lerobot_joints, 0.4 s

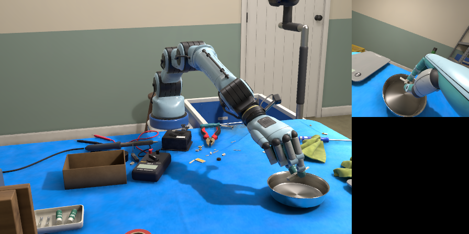R joints -93 53 15 34 36 22 -22, 108 1055 76, -32 32 -89, -2 94 35, 1, tips 18 42 148, 19 69 149, 8 53 75, -12 51 66, -26 49 60. Camera 562 1871 497, -18 -94 -29, -98 19 -3
{"j1.pos": -93.2, "j2.pos": 53.4, "j3.pos": 15.4, "j4.pos": 33.7, "j5.pos": 36.2, "j6.pos": 22.5, "j7.pos": -21.8, "grip.pos": 1, "thumb_x.pos": 17.8, "thumb_y.pos": 42.1, "thumb_z.pos": 148.4, "index_x.pos": 18.8, "index_y.pos": 68.6, "index_z.pos": 149.5, "middle_x.pos": 7.9, "middle_y.pos": 53.2, "middle_z.pos": 75.3, "ring_x.pos": -12.0, "ring_y.pos": 51.2, "ring_z.pos": 66.5, "little_x.pos": -26.0, "little_y.pos": 49.4, "little_z.pos": 60.4}

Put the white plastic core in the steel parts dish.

{"j1.pos": -93.2, "j2.pos": 54.2, "j3.pos": 17.9, "j4.pos": 32.8, "j5.pos": 39.3, "j6.pos": 20.8, "j7.pos": -25.0, "grip.pos": 0, "thumb_x.pos": 18.8, "thumb_y.pos": 49.7, "thumb_z.pos": 146.1, "index_x.pos": 19.9, "index_y.pos": 60.8, "index_z.pos": 147.2, "middle_x.pos": 7.8, "middle_y.pos": 52.7, "middle_z.pos": 75.8, "ring_x.pos": -12.3, "ring_y.pos": 51.1, "ring_z.pos": 66.5, "little_x.pos": -25.5, "little_y.pos": 49.4, "little_z.pos": 60.4}
